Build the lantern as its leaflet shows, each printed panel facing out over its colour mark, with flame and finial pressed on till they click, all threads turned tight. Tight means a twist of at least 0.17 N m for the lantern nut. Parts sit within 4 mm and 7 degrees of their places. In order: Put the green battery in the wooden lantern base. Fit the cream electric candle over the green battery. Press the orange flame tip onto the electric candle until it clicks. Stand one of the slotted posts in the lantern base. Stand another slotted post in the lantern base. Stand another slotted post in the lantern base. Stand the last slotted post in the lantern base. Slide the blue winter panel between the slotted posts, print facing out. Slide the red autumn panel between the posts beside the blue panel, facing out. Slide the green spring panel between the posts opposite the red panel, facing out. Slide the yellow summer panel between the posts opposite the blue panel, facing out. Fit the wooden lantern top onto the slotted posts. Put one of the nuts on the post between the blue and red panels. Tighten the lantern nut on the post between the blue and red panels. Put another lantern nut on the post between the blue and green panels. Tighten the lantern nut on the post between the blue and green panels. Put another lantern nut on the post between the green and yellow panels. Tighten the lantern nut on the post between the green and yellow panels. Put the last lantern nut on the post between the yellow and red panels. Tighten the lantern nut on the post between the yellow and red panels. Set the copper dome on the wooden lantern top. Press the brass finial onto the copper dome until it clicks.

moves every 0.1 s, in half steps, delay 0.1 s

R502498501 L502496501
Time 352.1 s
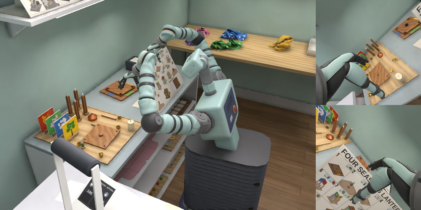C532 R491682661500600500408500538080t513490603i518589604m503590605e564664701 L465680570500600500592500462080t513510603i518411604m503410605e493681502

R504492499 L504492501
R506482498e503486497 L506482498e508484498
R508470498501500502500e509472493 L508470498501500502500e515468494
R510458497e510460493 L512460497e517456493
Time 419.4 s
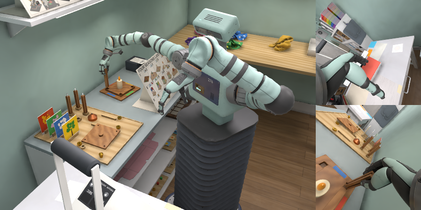C532 R413717687501600500442500419012t513526604i521552605m505551606e486656675 L510627452500600500584500555080t513510603i518411604m503410605e593619448

hold
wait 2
R504496498
hold
R504496498
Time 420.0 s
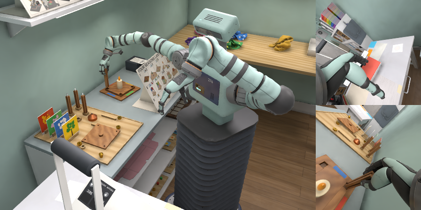C532 R414717687501600500442500419012t513526604i521552605m505551606e486656675 L510627452500600500584500555080t513510603i518411604m503410605e593619448

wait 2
R504500498499498504500
R507504498500498506500
R507504498502498504500
R504504498
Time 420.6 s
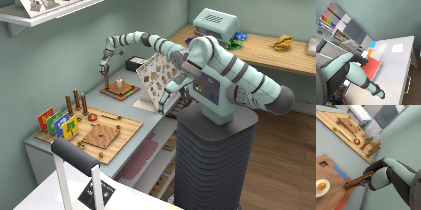C532 R414718687499600500443499418012t513526604i521552605m505551606e487655675 L510627452500600500584500555080t513510603i518411604m503410605e593619448

R504504498
R503504500
R503504500
R504504498
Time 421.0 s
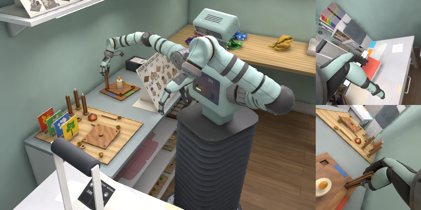C532 R414720687498600500443499418012t513526604i521552605m505551606e487656676 L510627452500600500584500555080t513510603i518411604m503410605e593619448

R504502498
R503500500
R503500500
hold
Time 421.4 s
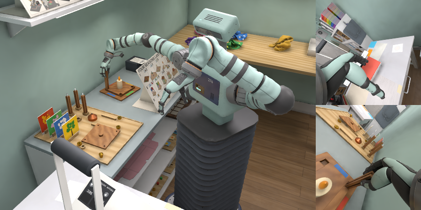C532 R414722687498600500443499418012t513526604i521552605m505551606e487657676 L510627452500600500584500555080t513510603i518411604m503410605e593619448

hold
hold
R504502498
R504508498
R503508500
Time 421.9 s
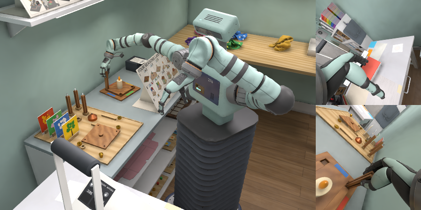C532 R414723687498600500443499418012t513526604i521552605m505551606e487657676 L510627452500600500584500555080t513510603i518411604m503410605e593619448

R503504500t502515495i498493498m500493497
R503500500t501505499i499498499m500498499
Rt500499500i500501500m500501500
Rt500499500i501501500
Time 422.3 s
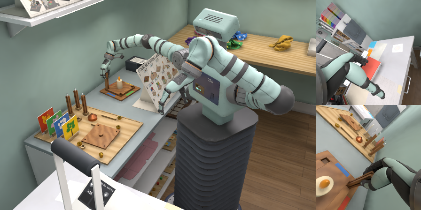C532 R414724687498600500443499418013t513526604i520552605m506551606e487659675 L510627452500600500584500555080t513510603i518411604m503410605e593619448

Rt500498500i501502500m500502500
Rt500498500i500502500m500502500
Rt500495500i500505500m500507500
Rm500506500
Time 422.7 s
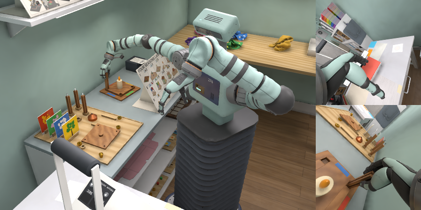C532 R414724687498600500443499418018t513523605i521555605m506554606e487659675 L510627452500600500584500555080t513510603i518411604m503410605e593619448

Rt500497500i499503500m500504500
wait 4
Re495490496
Re492486494
Re488482490 Le497500500
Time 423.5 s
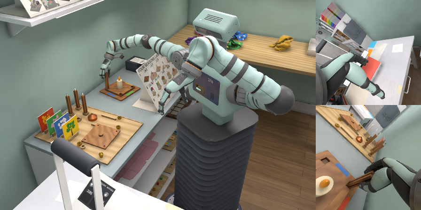C532 R414724687498600500443499418026t513520605i520558605m506559606e487659675 L510627452500600500584500555080t513510603i518411604m503410605e593619448

hold
Re492488491
hold
hold
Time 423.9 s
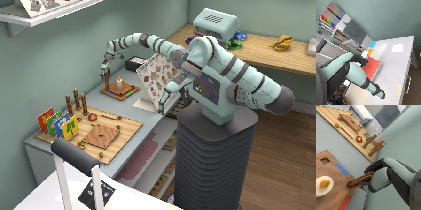C532 R414724687498600500443499418026t513520605i520558605m506559606e485656674 L510627452500600500584500555080t513510603i518411604m503410605e593619448

hold
hold
hold
R504466498
R503434497t500498500i500502500m500502499
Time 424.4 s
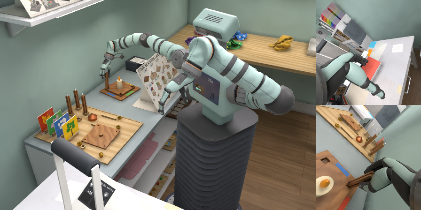C532 R414724687498600500443499418026t513520605i520558605m506559606e485656673 L510627452500600500584500555080t513510603i518411604m503410605e593619448

R500416484
R496414468
R486432439498496499500
R478456411498492499500
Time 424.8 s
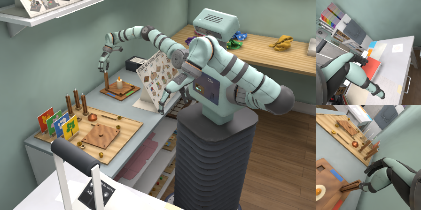C532 R413709684498600501443499418029t513518605i520560605m506561605e487644674 L510627452500600500584500555080t513510603i518411604m503410605e593619448

R470476399498490499500
R466486398498490499500
R464496397498490499500
R464500397500490500500
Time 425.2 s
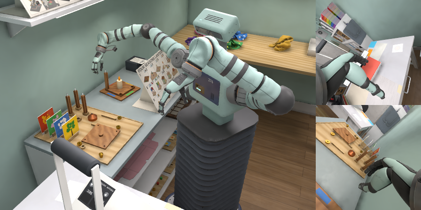C532 R407703663499600500449500414030t513518605i520560605m506561605e486642672 L510627452500600500584500555080t513510603i518411604m503410605e593619448

R466502398499492502500
R466504398499494502500
R467506399500494500500
R469504400500496500500
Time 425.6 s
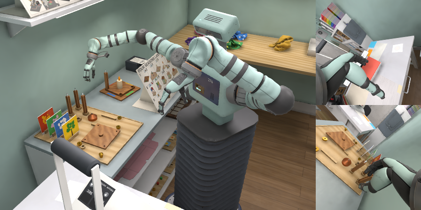C532 R398704640500600500454500411030t513518605i520560605m506561605e478650667 L510627452500600500584500555080t513510603i518411604m503410605e593619448

R474502410499496502500
R479502425
R486510449
R495514472500500500500
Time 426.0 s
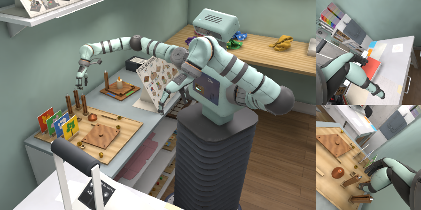C532 R391706620500600500457500410030t513518605i520560605m506561605e470655658 L510627451500600500584500555080t513510603i518411604m503410605e593619448

R500508487
hold
hold
hold
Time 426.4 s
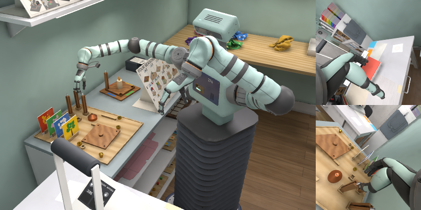C532 R390708617500600500457500410030t513518605i520560605m506561605e468657655 L510627452500600500584500555080t513510603i518411604m503410605e593619448

R503502505
R504508511499504502500
R504516508
R503524503
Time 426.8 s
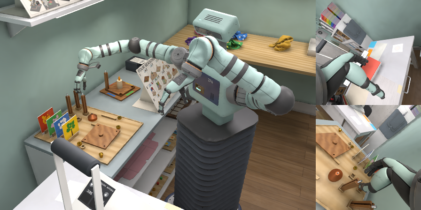C532 R390710618500600500456500410030t513518605i520560605m506561605e469657656 L510627451500600500584500555080t513510603i518411604m503410605e593619448

R503532500
R504538498
R503536500
R503532500
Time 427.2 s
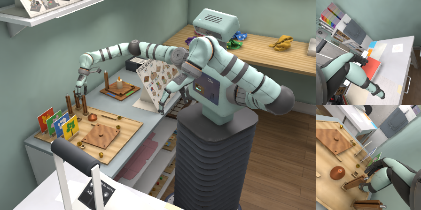C532 R390718618500600499456499410030t513518605i520560605m506561605e468661656 L510627452500600500584500555080t513510603i518411604m503410605e593619448

R503528500
R504520501
R506514500
R504510498t500504500i500498500m500498500
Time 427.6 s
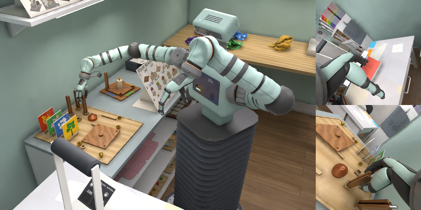C532 R390725618500600499456499410030t513518605i520560605m506561605e468665655 L510627452500600500584500555080t513510603i518411604m503410605e593619448

Rt500506500i500495500m500496500
Rt500506500
R503496500t500505500i500495500m500496500
Rt500504500i500495500m500496500
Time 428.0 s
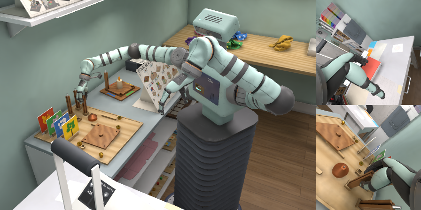C532 R390726618500600499456499410021t513523605i520556605m506557605e468666655 L510627452500600500584500555080t513510603i518411604m503410605e593619448

Rt500505500i500495500m500496500
Rt500503500i500497500m500496500
Rt500499500i500501500m500496501
Rt500505498i500497499m500499499
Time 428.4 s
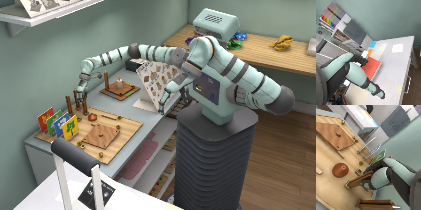C532 R390726618500600499456499410015t513525605i520553606m506554605e468666655 L510627452500600500584500555080t513510603i518411604m503410605e593619448

Rt501513496i499493498m499497498
Rt502520493i499490497m499494496
Rt502520493i498490497m499492497
hold
